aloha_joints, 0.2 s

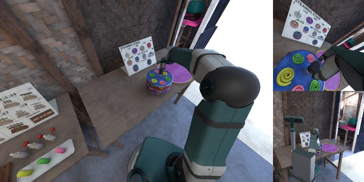R joints -23 24 90 28 0, 630 255 221, 0 0 -100, 92 39 0, 21, tips 14 20 125, 16 69 125, 6 45 70. Torso joints 565. Base. Head 24 53. Camera 8 203 708, 55 25 -80, 41 -91 0
[-0.397, 0.421, 1.579, 0.496, -0.003, 0.22, 0.014, 0.020, 0.125, 0.016, 0.069, 0.125, 0.006, 0.045, 0.070, 0.565, 0.000, 0.000, 0.000, 0.422, 0.921]

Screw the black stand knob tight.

[-0.397, 0.420, 1.578, 0.499, -0.003, 0.23, 0.018, 0.019, 0.125, 0.014, 0.072, 0.125, 0.006, 0.045, 0.069, 0.565, 0.000, 0.000, 0.000, 0.422, 0.921]
